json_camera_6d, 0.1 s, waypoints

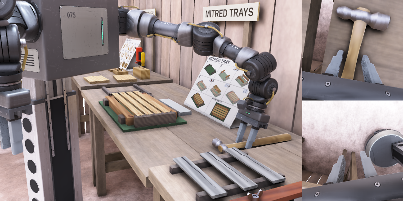R -290 93 607, -1 97 26, -79 -17 59, 34. L 329 150 1038, -27 95 15, -37 -25 89, 42. Base. Camera 434, 0 -97 -26
{"right": {"position": [-0.290, 0.093, 0.607], "rotation": [-0.613, 0.203, -0.764, -0.790, -0.165, 0.590], "gripper": 0.034}, "left": {"position": [0.329, 0.150, 1.038], "rotation": [-0.887, -0.184, -0.423, -0.375, -0.247, 0.893], "gripper": 0.042}, "base": [0.000, 0.000, 0.000]}

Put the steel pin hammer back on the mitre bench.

{"right": {"position": [-0.291, 0.092, 0.607], "rotation": [-0.605, 0.204, -0.770, -0.796, -0.157, 0.585], "gripper": 0.034}, "left": {"position": [0.329, 0.081, 1.018], "rotation": [-0.888, -0.180, -0.423, -0.375, -0.246, 0.894], "gripper": 0.042}, "base": [0.001, 0.000, 0.001]}
